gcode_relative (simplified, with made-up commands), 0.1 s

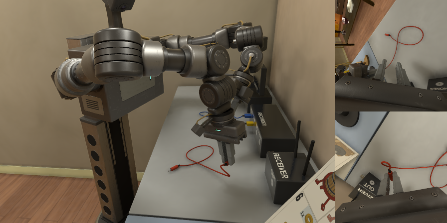R 586 -159 958, 16 3 -99, -97 17 -15, 11. L 515 -19 1021, -21 -58 -79, 34 72 -61, 27. Base. Camera 800 -734 1391, -53 74 -41, 83 56 -7

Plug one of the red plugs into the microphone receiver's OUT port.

T1 G91 G1 X10.8 Y4.4 Z-4.8 A2.6 B0.0 C-9.6 S0.0
